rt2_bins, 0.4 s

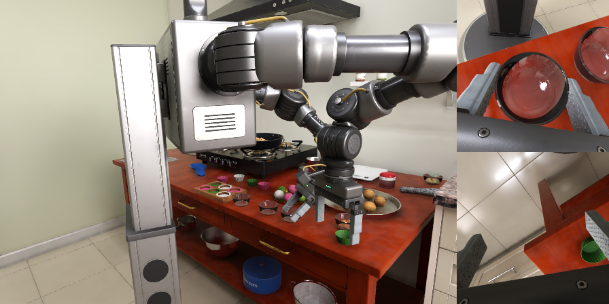R 301 -250 116, 0 0 -100, 0 100 0, 110. L 341 21 33, -69 14 -71, 19 98 0, 70. Base. Camera -141 -766 451, 32 92 -21, 94 -33 -4

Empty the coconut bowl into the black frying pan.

0 128 128 128 128 128 128 0 128 128 125 128 128 128 42 128 128 128
